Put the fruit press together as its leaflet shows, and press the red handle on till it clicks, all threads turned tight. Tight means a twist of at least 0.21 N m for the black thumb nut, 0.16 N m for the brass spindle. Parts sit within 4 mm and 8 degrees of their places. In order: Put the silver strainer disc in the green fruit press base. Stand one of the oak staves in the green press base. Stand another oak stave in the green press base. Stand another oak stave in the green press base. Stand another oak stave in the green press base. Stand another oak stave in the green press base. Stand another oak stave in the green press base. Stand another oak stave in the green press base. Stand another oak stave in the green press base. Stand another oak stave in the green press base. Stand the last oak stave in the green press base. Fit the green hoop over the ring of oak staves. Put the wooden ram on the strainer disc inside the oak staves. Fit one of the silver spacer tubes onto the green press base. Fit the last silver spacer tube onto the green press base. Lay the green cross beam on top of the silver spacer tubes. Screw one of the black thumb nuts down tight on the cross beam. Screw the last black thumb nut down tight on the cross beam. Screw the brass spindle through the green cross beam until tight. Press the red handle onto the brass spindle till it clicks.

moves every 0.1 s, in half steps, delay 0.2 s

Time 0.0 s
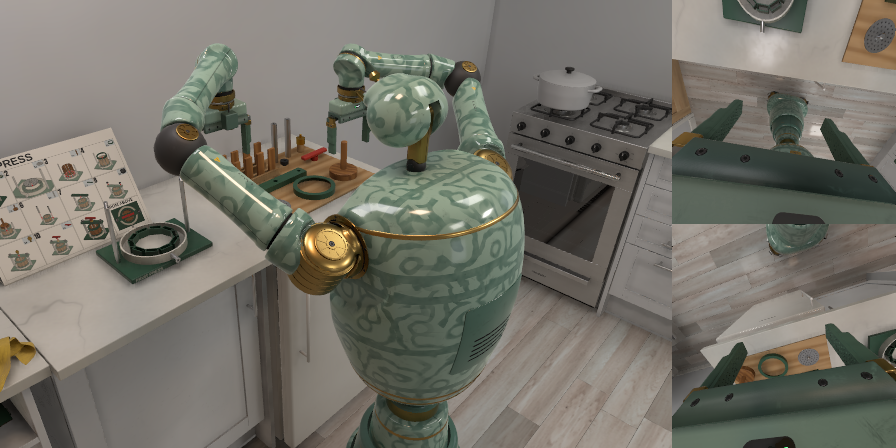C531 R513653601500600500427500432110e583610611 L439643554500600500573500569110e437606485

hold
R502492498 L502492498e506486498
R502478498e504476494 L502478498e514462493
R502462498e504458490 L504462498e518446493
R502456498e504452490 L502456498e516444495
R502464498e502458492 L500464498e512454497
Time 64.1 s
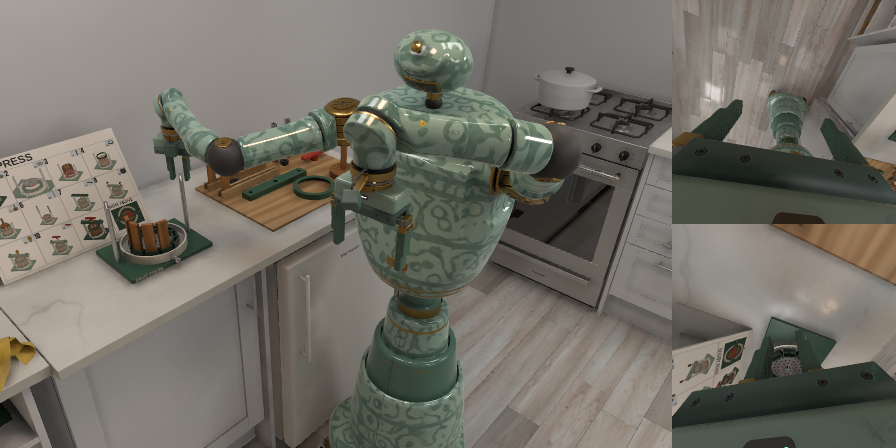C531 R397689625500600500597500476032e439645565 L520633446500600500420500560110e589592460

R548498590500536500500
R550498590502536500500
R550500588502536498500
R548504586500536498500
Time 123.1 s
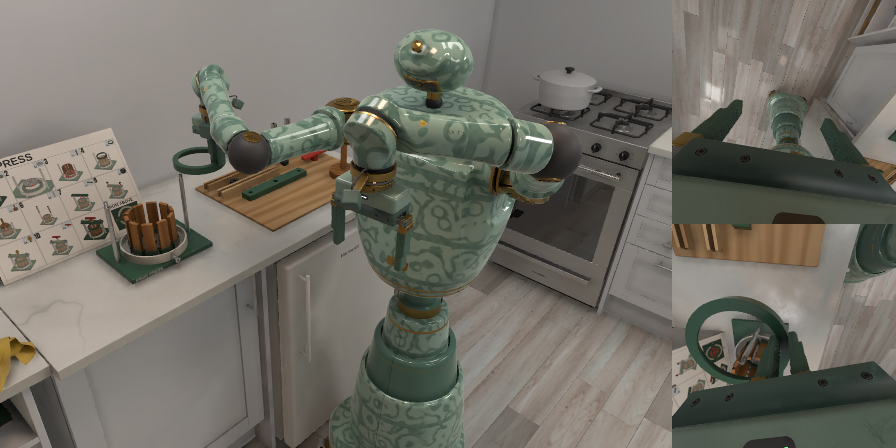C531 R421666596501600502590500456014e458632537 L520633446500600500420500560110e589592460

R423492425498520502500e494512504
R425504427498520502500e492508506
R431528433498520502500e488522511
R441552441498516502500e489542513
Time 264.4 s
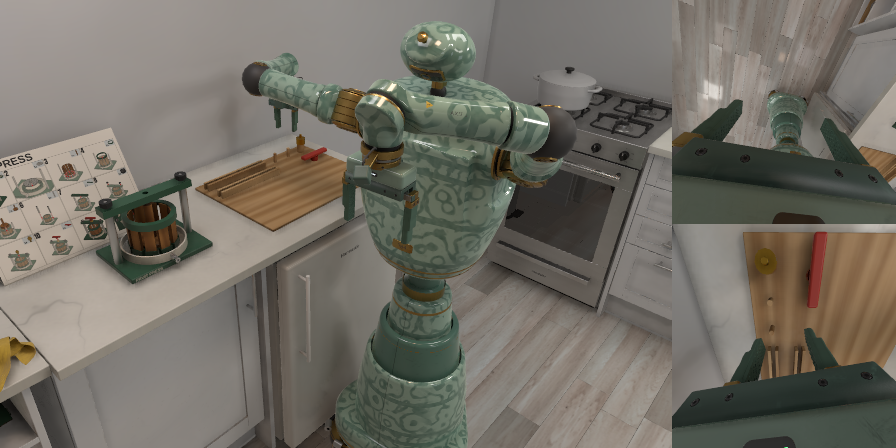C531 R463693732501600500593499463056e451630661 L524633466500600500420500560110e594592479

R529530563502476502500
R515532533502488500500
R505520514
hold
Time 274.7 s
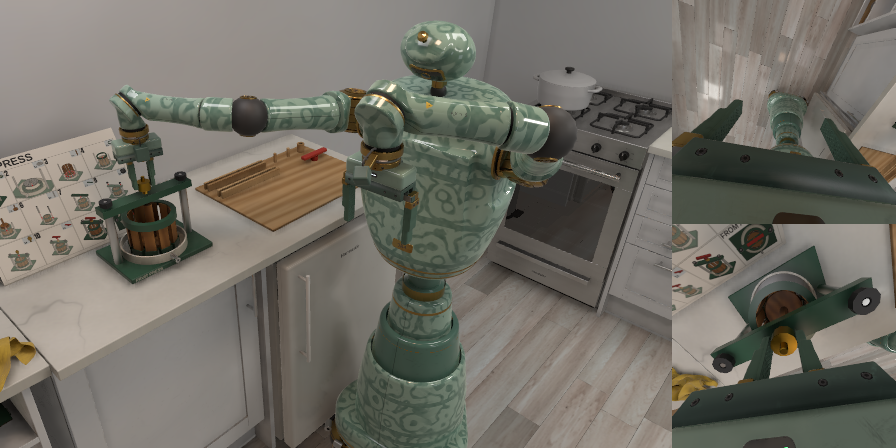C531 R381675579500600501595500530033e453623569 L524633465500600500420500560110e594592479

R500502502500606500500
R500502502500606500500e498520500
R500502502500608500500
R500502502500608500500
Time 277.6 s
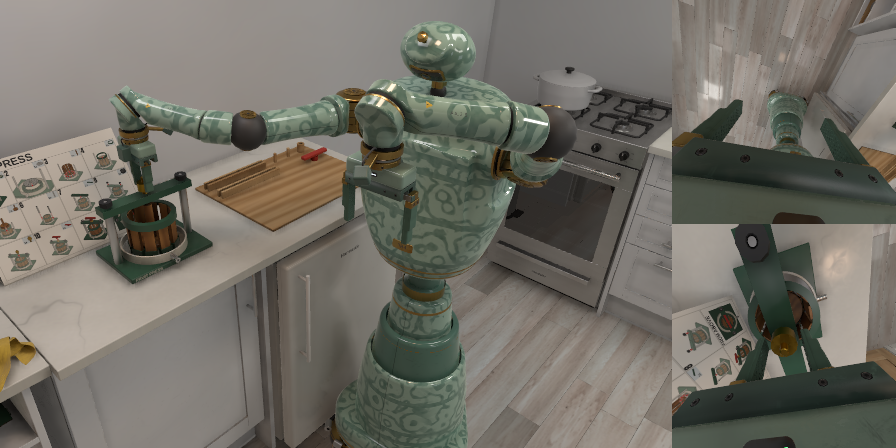C531 R381675579500600501589501454046e452629569 L524633465500600500420500560110e594592479

R502500502502398500500
R500498502500398500500
R500498500500398500500
R502498500500400500500e500472504
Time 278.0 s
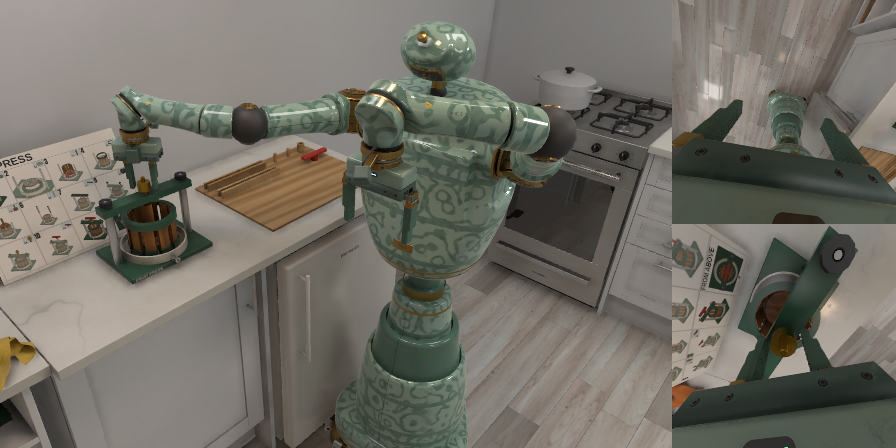C531 R381675579500600501595500530046e453625569 L524633465500600500420500560110e594592479

R502498500500400500500
R502498502500398500500
R500500502500398500500
R500500502500398500500
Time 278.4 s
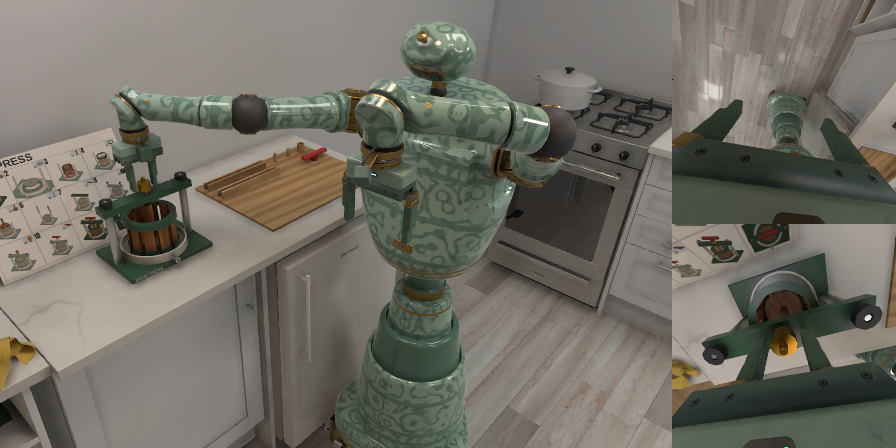C531 R381675579500600501555499584046e453619570 L525633465500600500420500560110e594592479

R500498502500398500500
R502498502500398500500e499472512
R502498502500398500500
R500498502500398500500
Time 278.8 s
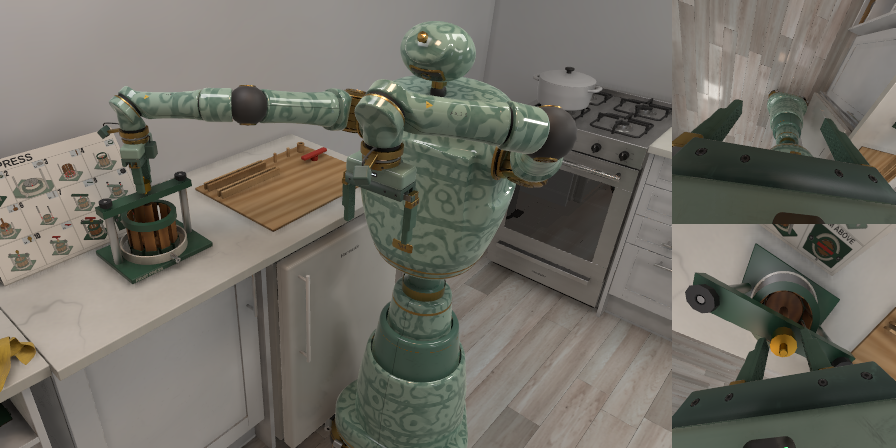C531 R381676579500600501480499598046e453614572 L524633465500600500420500560110e594592479

R500498500500400500500
R500498500500400500500
R500498502500398500500
R500498502498398500500
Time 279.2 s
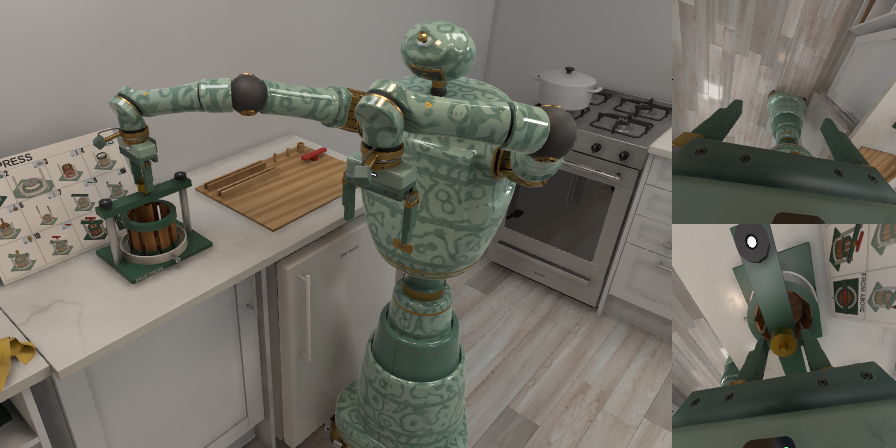C531 R381675579500600502412499547046e452609575 L524633465500600500420500560110e594592479

R500498500498402500500
R502498500500420500500
R502500500502444500500
R502500500500472498500
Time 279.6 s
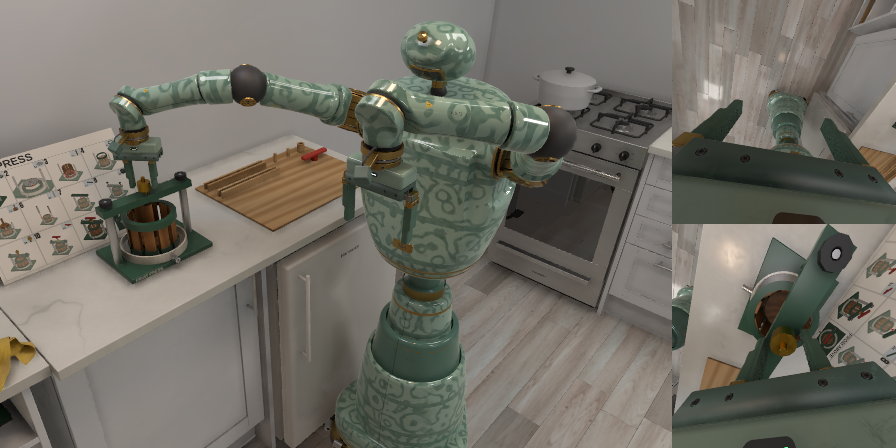C531 R380675579499600501401500487046e452605578 L524633466500600500420500560110e594592479

hold
R500498502500500500500
R500498502500500500460
R502498500500500500460
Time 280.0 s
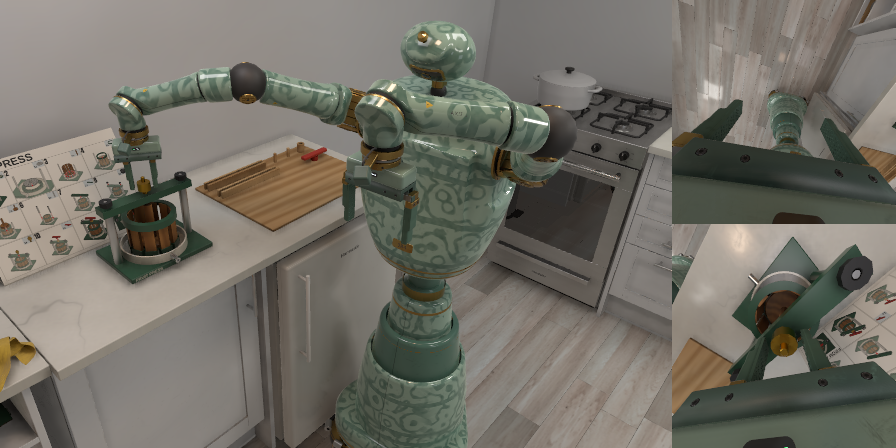C531 R380675579500600501403500474046e452605579 L524633466500600500420500560110e594592479

R502500500500500500467
hold
R502500500500508500500
R502500500500546500500
R502500500500586500500e503512488
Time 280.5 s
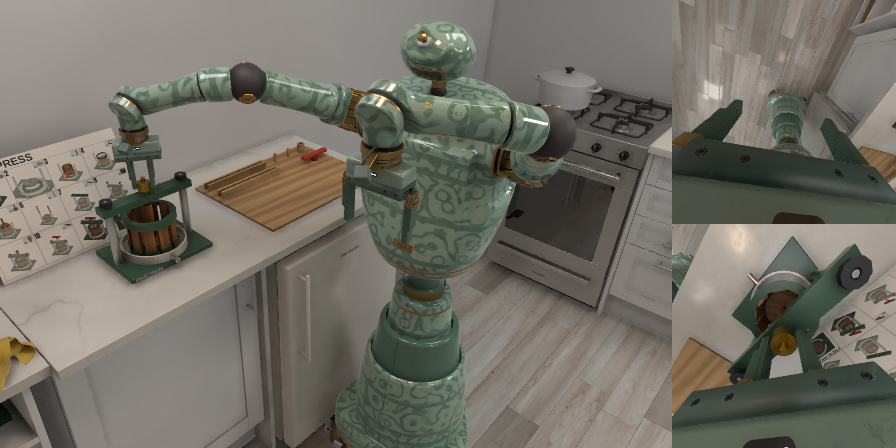C531 R380675579500600501403500476033e452605579 L524633466500600500420500560110e594592479

R502500500500602500500
R502500500500606500500
R502500500500606500500
R502500500502606500500
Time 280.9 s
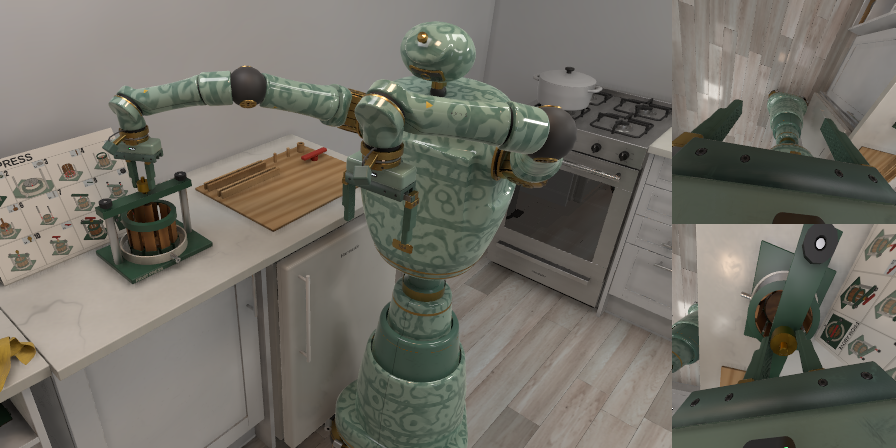C531 R381675579500600501407500537033e452608576 L524633465500600500420500560110e594592479

R500500500502606500500
R500500500502606502500
R500500500502606502500
R500500500502604500500e504520490
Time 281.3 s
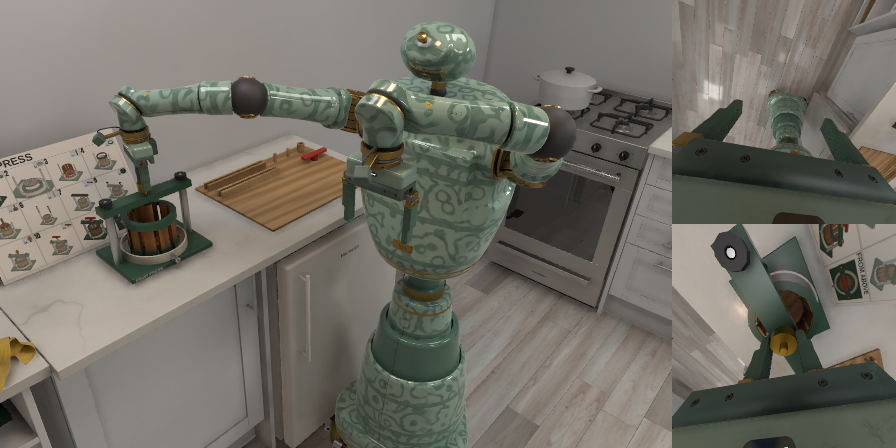C531 R381675579500600501464499593033e453614572 L525633466500600500420500560110e594592479

R500500502502604500500
R500500502502606500500
R500500502502606500500
R500500502502606500500
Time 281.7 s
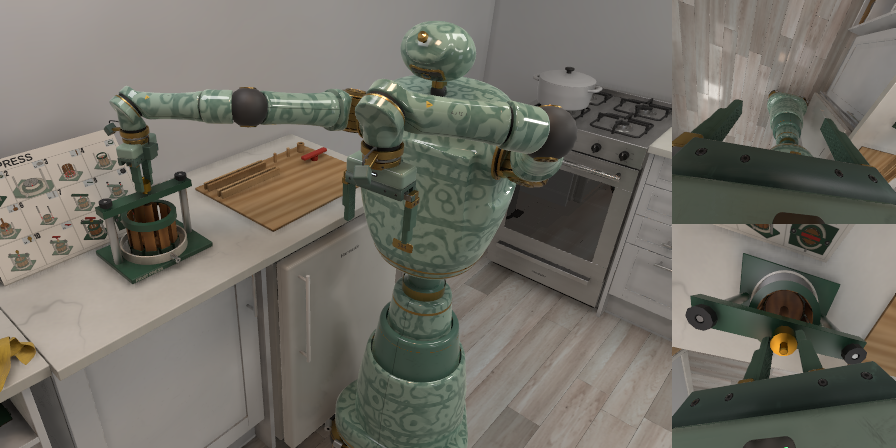C531 R381676579500600500542499591033e453619570 L525633465500600500420500560110e594592479

R500500502502606500500
R500500502502606500500
R500500502502606500500
R500500502502606500500e498518500
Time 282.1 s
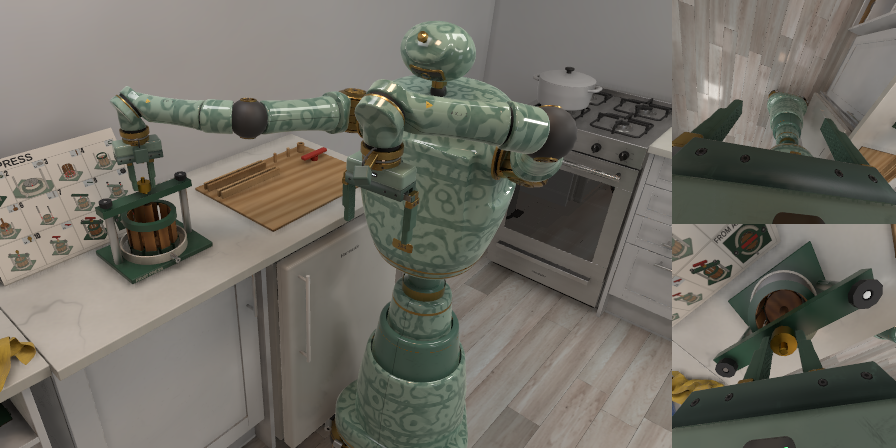C531 R381676579500600501595500531033e453625568 L524633465500600500420500560110e594592479

R500500504500606500500
R500500504500606500500
R502500502500606500500
R502500502500606500500
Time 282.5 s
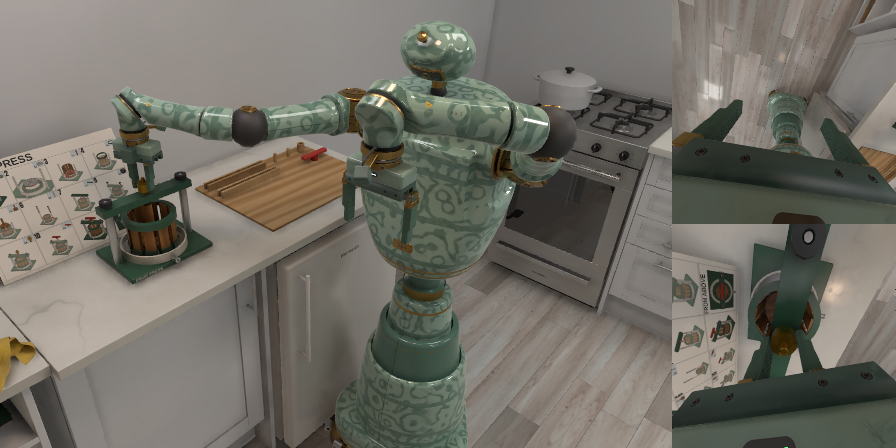C531 R381676579500600501588501452033e452630568 L524633465500600500420500560110e594592479

R502500502500606500500
R502500502500606500500
R502500502500606500500
R502500502500606500500
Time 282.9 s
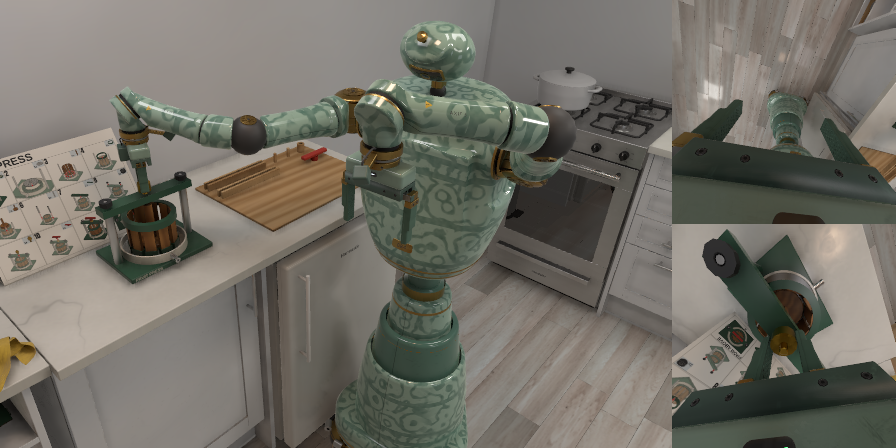C531 R381676579500600502526502403033e451635570 L524633465500600500420500560110e594592479

R502500502500606500500
R502500502500598500500
R502500502500560500500
hold
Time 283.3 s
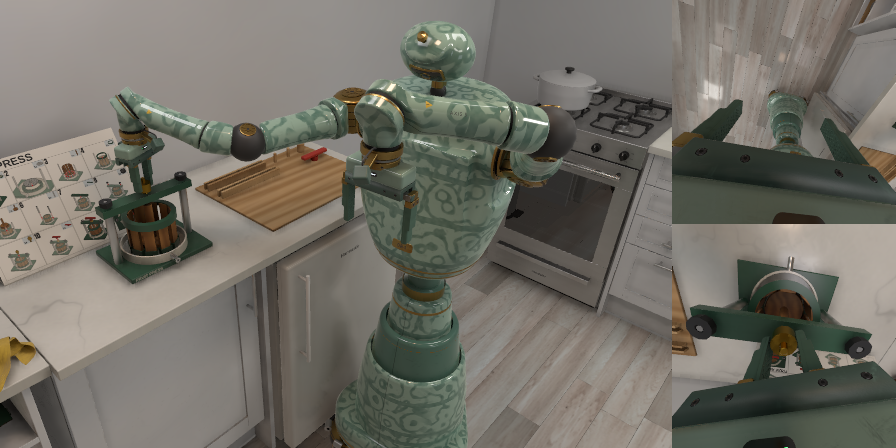C531 R381676579500600502441502420033e450640572 L524633466500600500420500560110e594592479

R502500500500502500500
hold
R502500500500500500513
hold
hold
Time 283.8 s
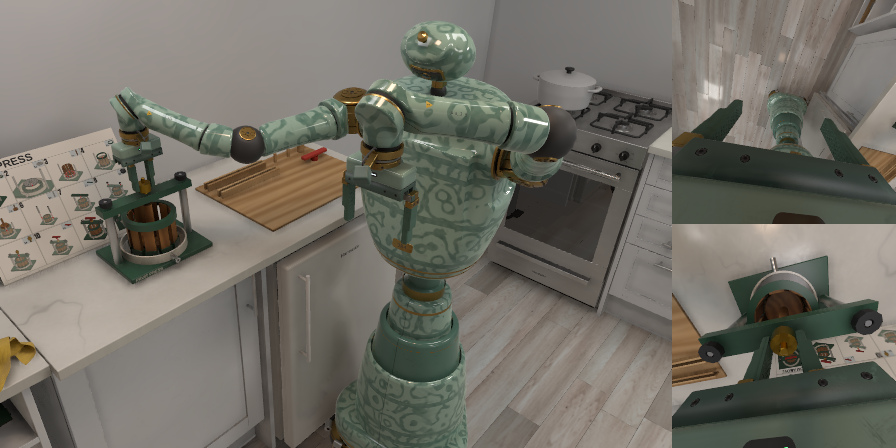C531 R381676579500600502434502425033e450641572 L524633466500600500420500560110e594592479

hold
hold
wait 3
R500498502500492500500
R500498502500456500500e502484494
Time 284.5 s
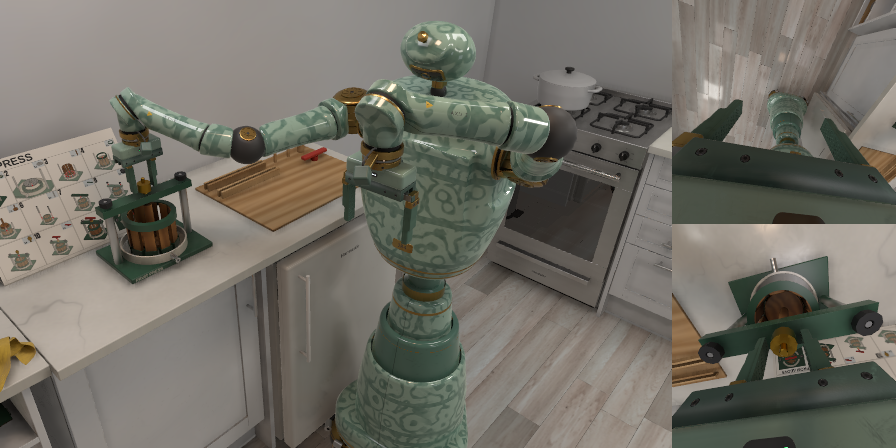C531 R381676579500600502434502425046e450641572 L525633465500600500420500560110e594592479

R500498502500418500500
R502498500500402500500
R502498500500400500500
R500498500500398500500
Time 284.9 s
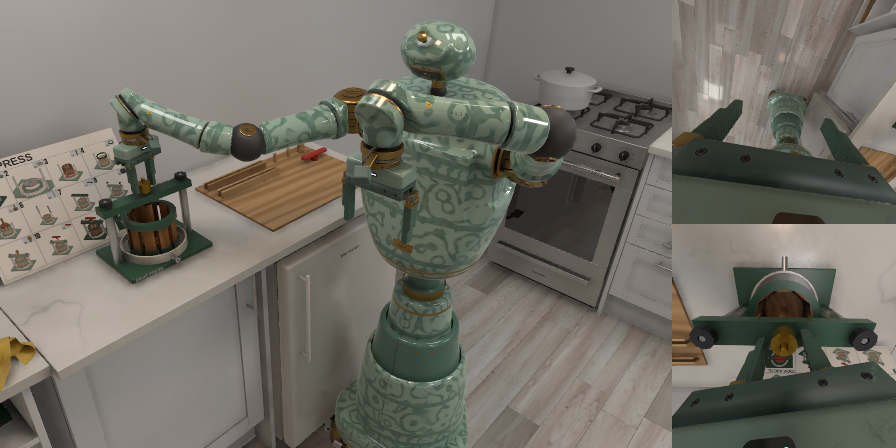C531 R381676579500600502471502404046e451637570 L525633465500600500420500560110e594592479

R500500500500398500500
R502498500500398500500
R502498500500398500500
R502498500500400500500e504472496
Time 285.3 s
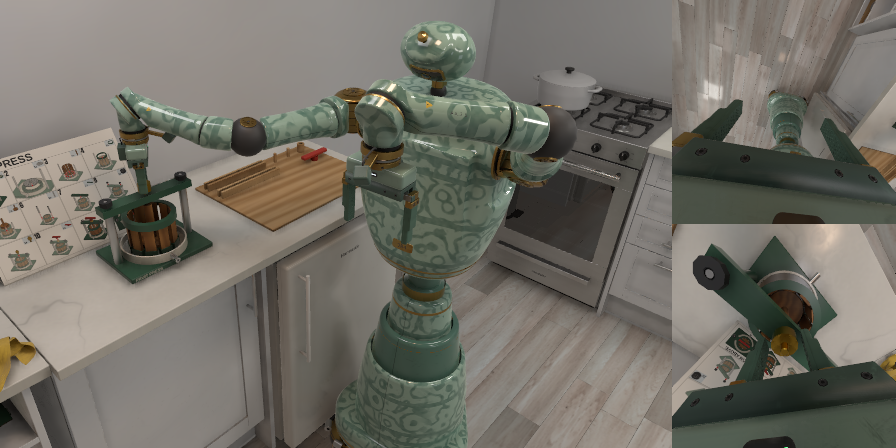C531 R381676579500600501555501417046e452633569 L524633465500600500420500560110e594592479

R502498500500400500500
R502498502502398500500
R502498502502398500500
R500498500500400500500
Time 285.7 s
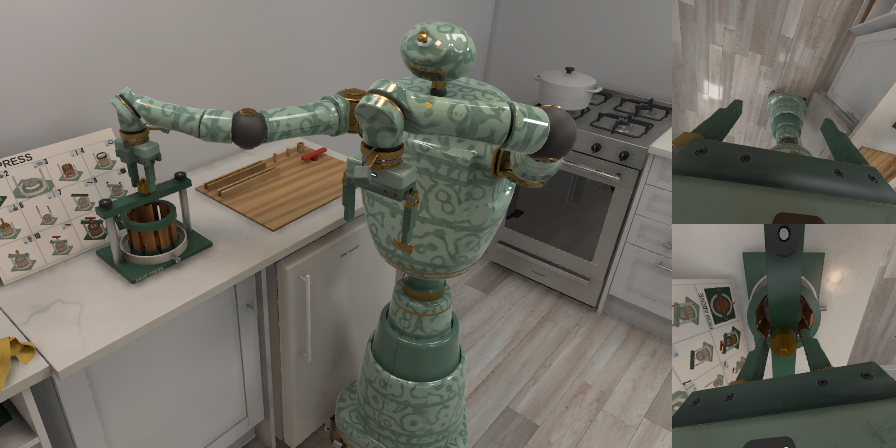C531 R381676579500600501595500470046e452627569 L524633465500600500420500560110e594592479

R500500500500400500500
R502500502500398500500
R502498502500398500500
R502498502500398500500e500472506
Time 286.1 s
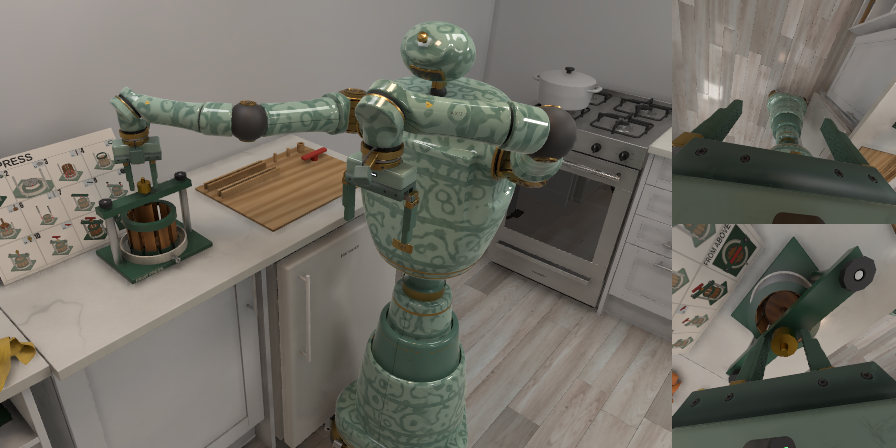C531 R381676579500600501589499546046e453623569 L524633465500600500420500560110e594592479

R500498502500398500500
R500498500500400500500
R500498502500400500500
R500498502500398500500
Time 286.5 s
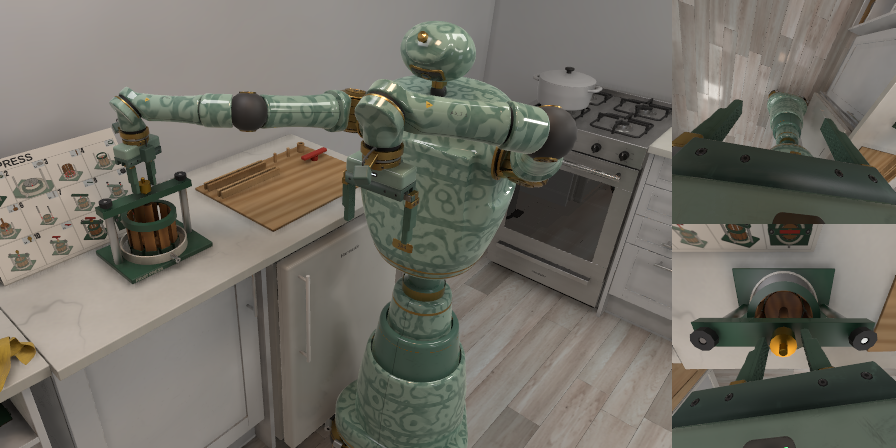C531 R381676579500600501530499595046e453617571 L525633465500600500420500560110e594592479

R502498500498398500500
R502498500498400500500
R500498502500400500500e499472518
R500498502500398500500
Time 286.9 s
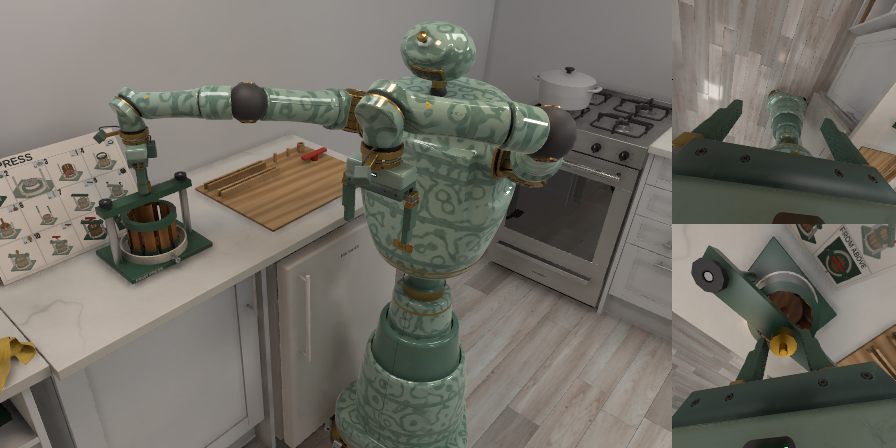C531 R381676579500600501454499589046e453612573 L524633465500600500420500560110e594592479

R500498500500398500500
R500498500500400500500
R502500502500402500500
R502498502500420500500
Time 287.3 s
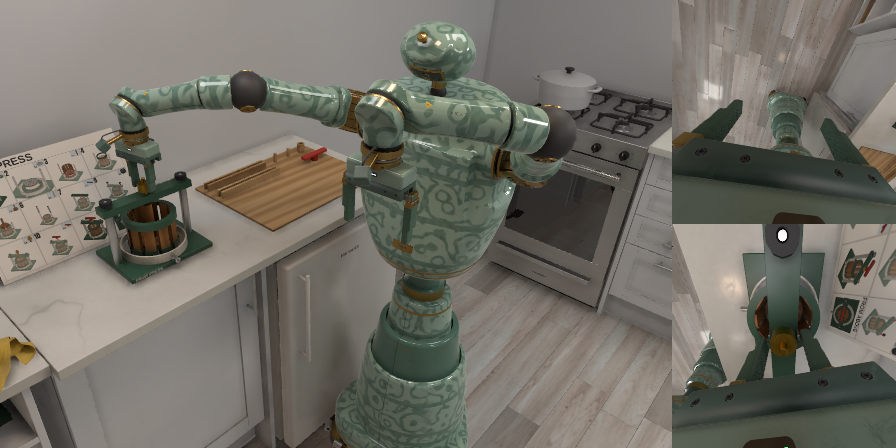C531 R380676579500600501402500522046e452607577 L525633465500600500420500560110e594592479

R500498500500444500500
R500498500500472500500
R500500500500492500500
hold
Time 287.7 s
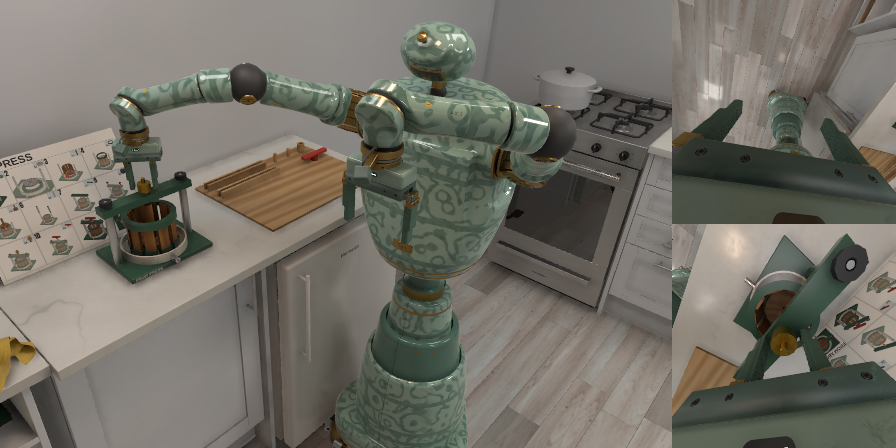C531 R380676579499600501402500478046e452605579 L525633465500600500420500560110e594592479

R502500502500500500460
R502498502500500500460
R502498500500500500465
hold
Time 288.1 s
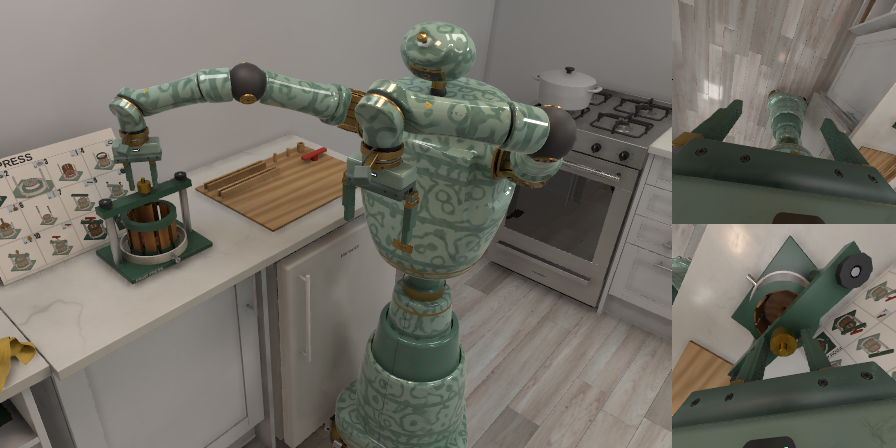C531 R380676579499600502403500476033e452605579 L524633465500600500420500560110e594592479

R500498500500508500500
R502498500500546500500
R502498502500586500500
R502498500500602500500
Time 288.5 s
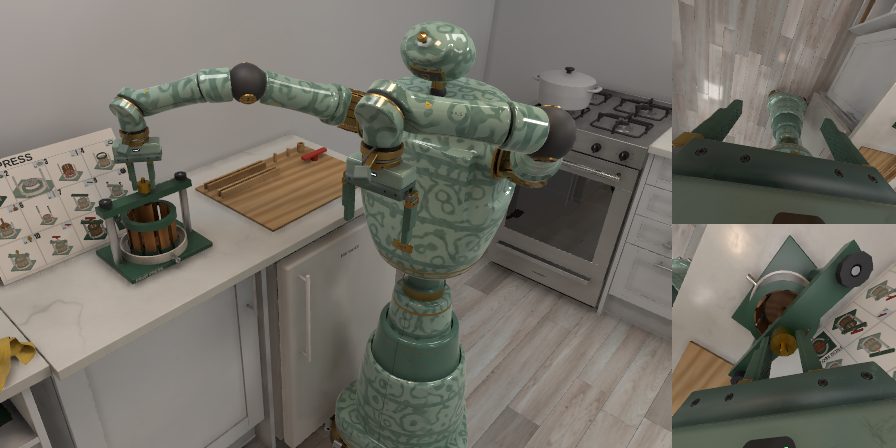C531 R380676579500600502400500491033e452606578 L525633466500600500420500560110e594592479

R502498500500606500500
R500498500500606500500
R500498500500606500500
R500498502500606500500
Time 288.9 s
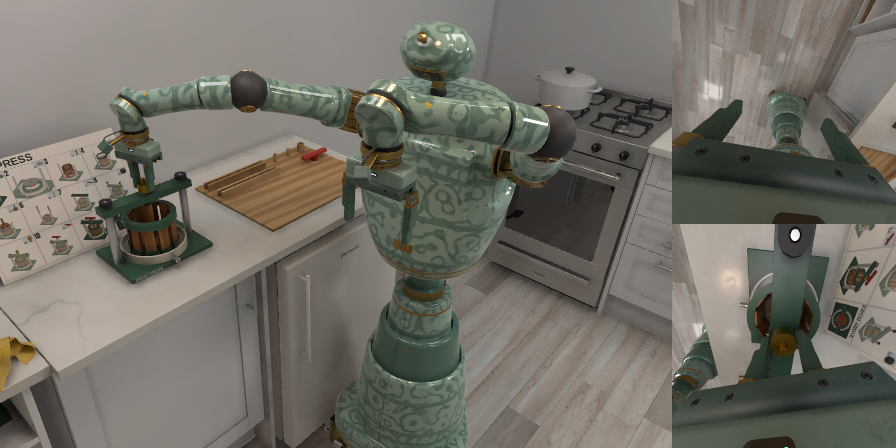C531 R381676579500600501425499566033e452611574 L525633465500600500420500560110e594592479

R500498502500606500500e500516492
R500498502500604500500
R500498502500604500500
R500498502500606500500
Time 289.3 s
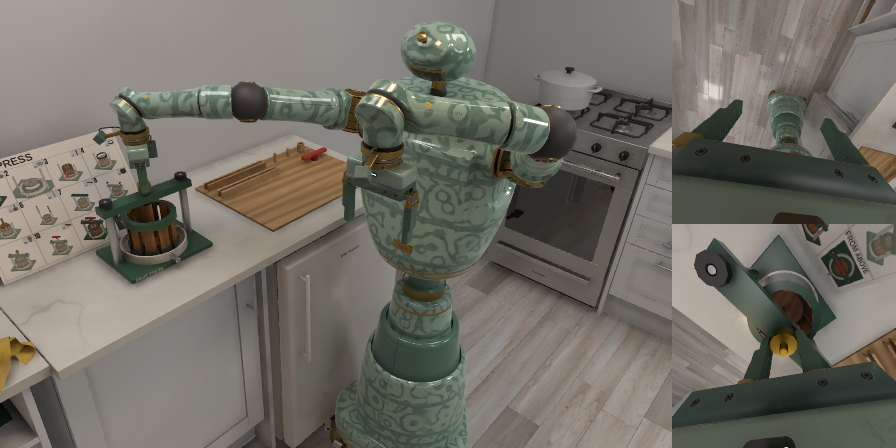C531 R381676579500600501486499599033e453615571 L525633465500600500420500560110e594592479

R500498502502606500500
R500498502502606500500
R500498502502606500500
R500498504502606500500
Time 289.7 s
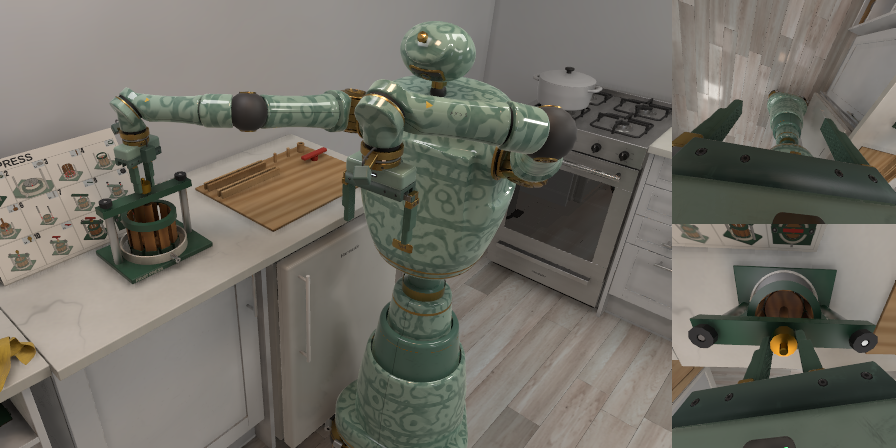C531 R381677579500600501562499579033e453621569 L524633465500600500420500560110e594592479

R500498504502606500500
R500498504502606500500e496520500
R500498504502606500500
R500498504502606500500
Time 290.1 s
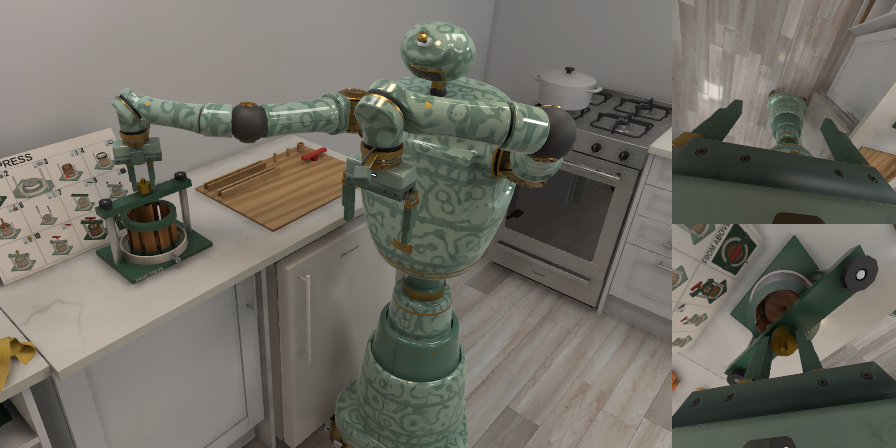C531 R381677579500600501600500499033e453627568 L524633465500600500420500560110e594592479

R500498504502606500500
R500498504502606500500
R500498504502606500500
R502498504500606500500
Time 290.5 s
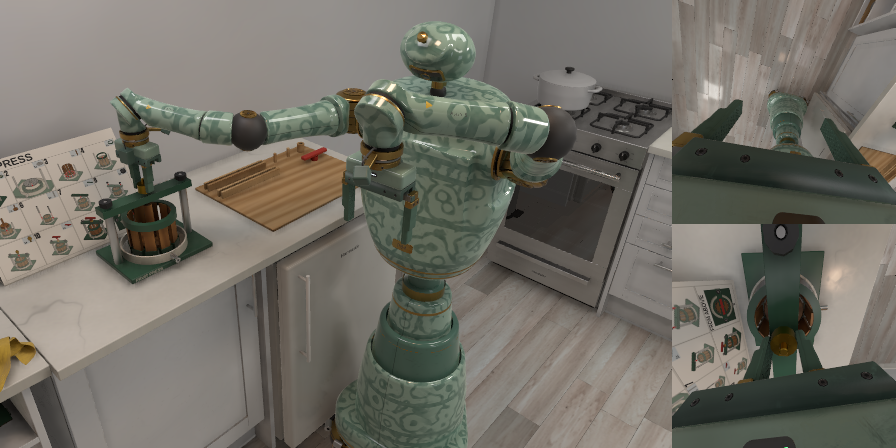C531 R381677579500600501575501434033e452632569 L524633465500600500420500560110e594592479

R502498504500606500500
R502498504500606500500e494514506
R502498502500606500500
R502498502500606500500
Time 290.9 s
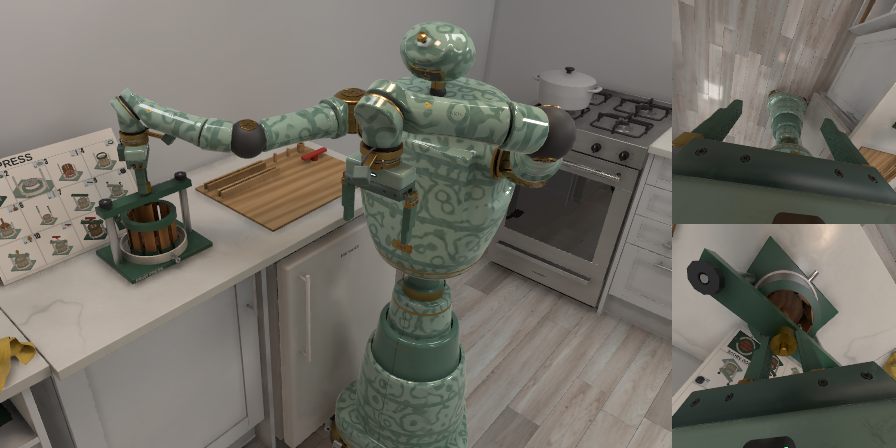C531 R381677579500600501493501400033e451637570 L524633465500600500420500560110e594592479

R502498502500598500500
R502498502500560500500
R502498502500520500500
hold
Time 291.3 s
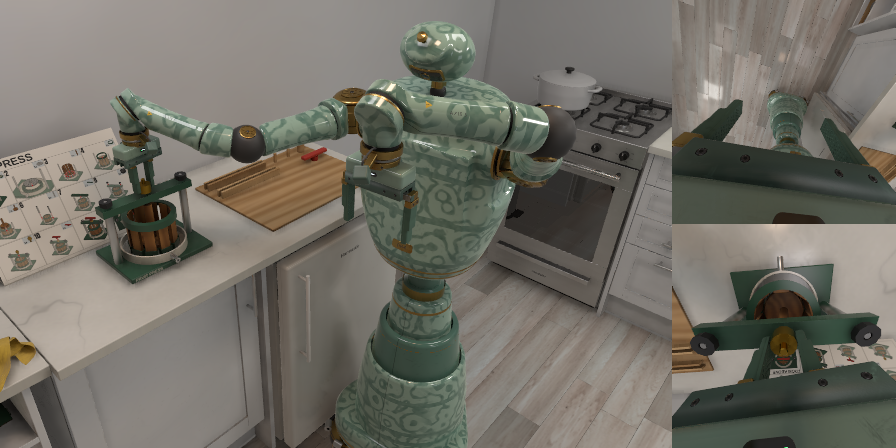C531 R381677579500600502435501424033e450641572 L524633465500600500420500560110e594592479

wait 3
R502496500
hold
hold
R504496500500500500513
hold
hold
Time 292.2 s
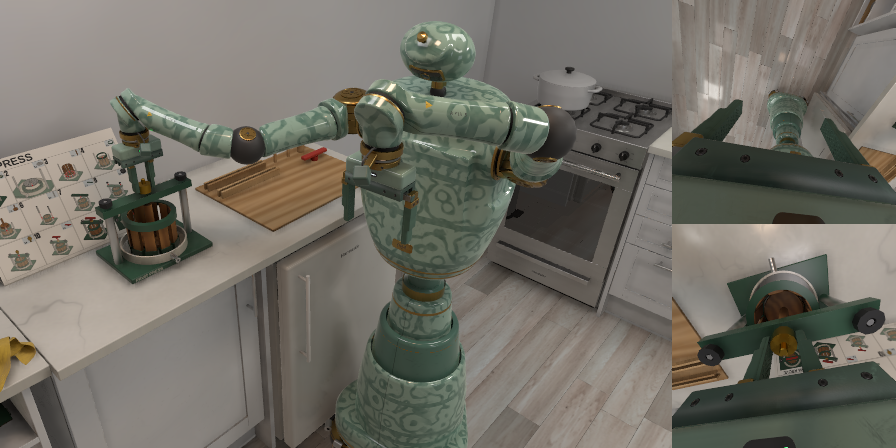C531 R381677579500600502432501427036e450641571 L524633465500600500420500560110e594592479

R500500502
R498500502500476500500
R500500502500436500500
R502498500500408500500
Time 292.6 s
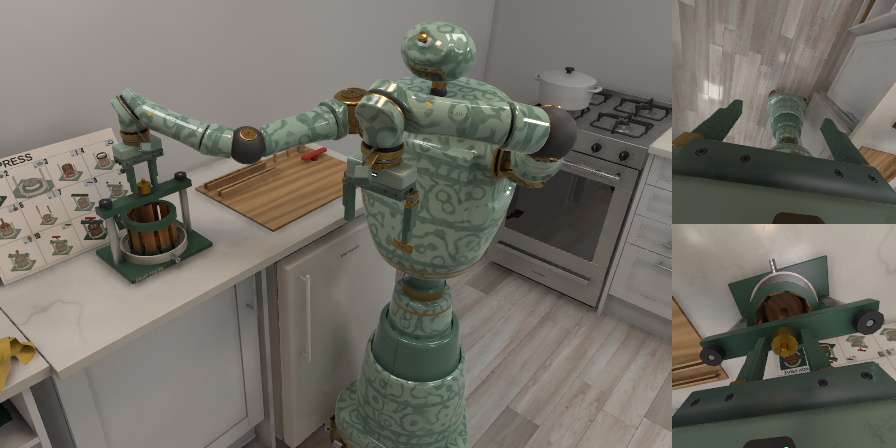C531 R381677579500600502434501425046e450640571 L524633465500600500420500560110e594592479

R502498500500398500500
R500498500500398500500
R500498500500398500500
R502498500502398500500e506472492
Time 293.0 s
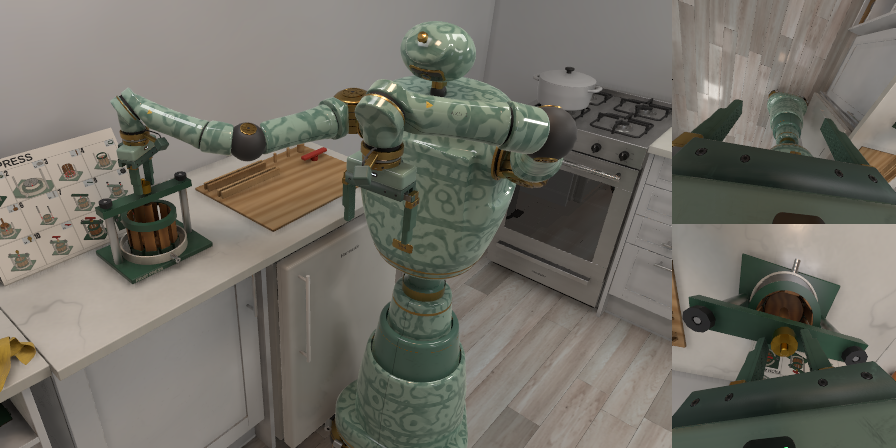C531 R381677579500600501507501400046e451636570 L525633465500600500420500560110e594592479

R502498500502398500500
R502498500500398500500
R502500502500398500500
R502498502500398500500
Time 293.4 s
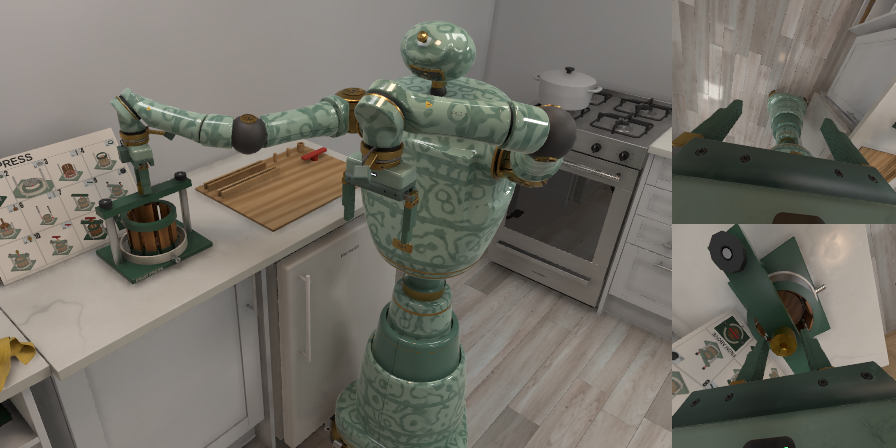C531 R381677579500600501569501427046e452631569 L525633465500600500420500560110e594592479

R502498500500398500500
R502498500500398500500
R500498500500398500500
R500498502500398500500
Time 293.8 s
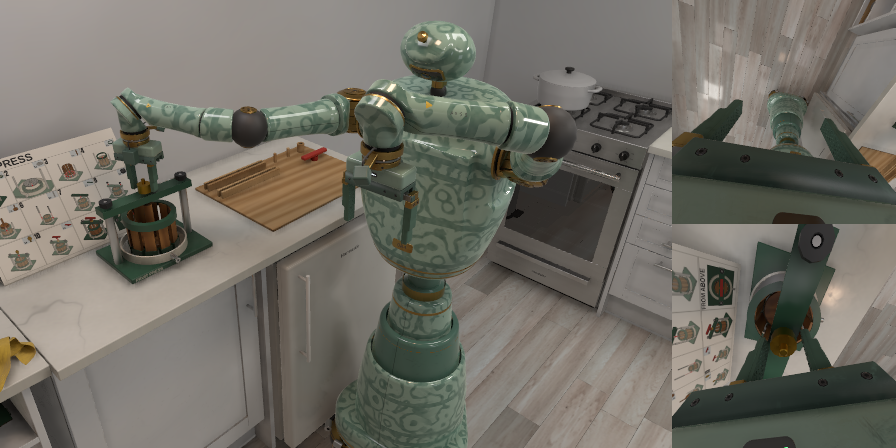C531 R381677579500600501600500498046e453626568 L525633465500600500420500560110e594592479

R502498502500398500500e502468504
R502498502500398500500
R502498502500398500500
R500498502500398500500
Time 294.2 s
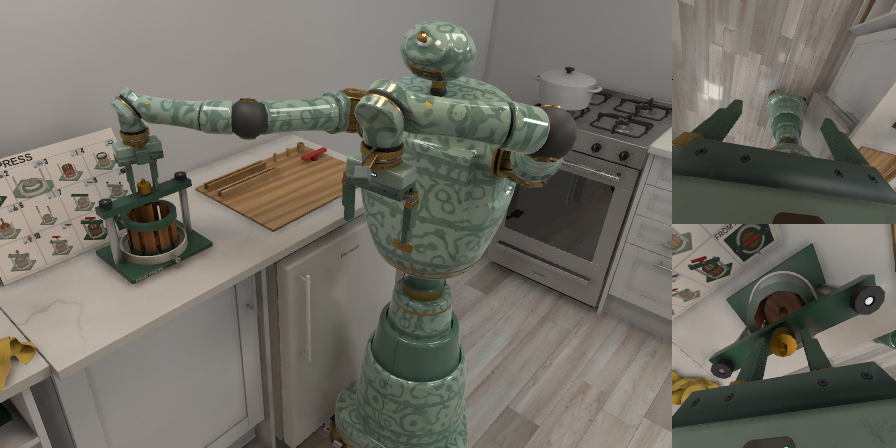C531 R381677579501600501572499569046e453620570 L524633465500600500420500560110e594592479

R500498502500398500500
R500498500500398500500
R502500500500398500500
R502498502500398500500
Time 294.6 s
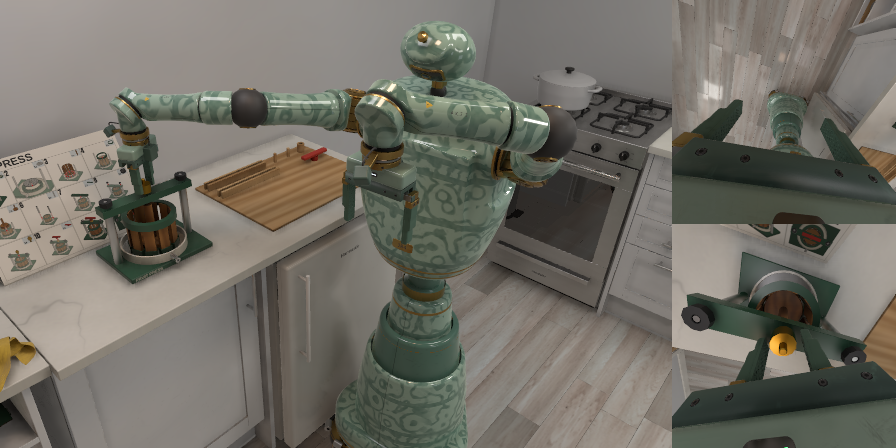C531 R381677579501600501492499600046e453616571 L524633465500600500420500560110e594592479

R500498502498398500500
R500498502498398500500
R500498502500398500500
R500498500500398500500e497474522
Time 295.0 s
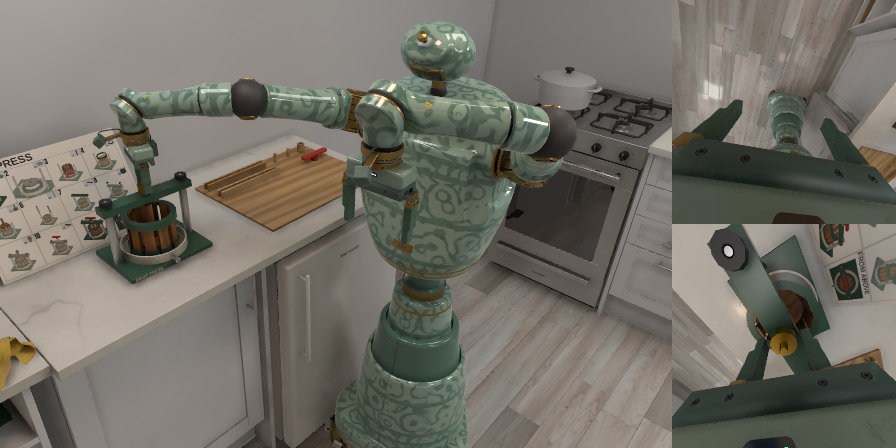C531 R381677579500600501423500564046e452611574 L524633465500600500420500560110e594592479

R500498500500398500500
R500498502500410500500
R502500500500432500500
R502498500500458500500
